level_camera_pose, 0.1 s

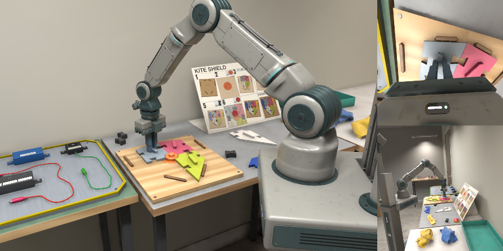R -144 530 1120, -1 100 0, 68 1 74, 12. Base. Camera 569, -1 37 93, 100 1 0
R464633530499600500568501574012 B500500500

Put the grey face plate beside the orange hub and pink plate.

R464633530500600499568500574022
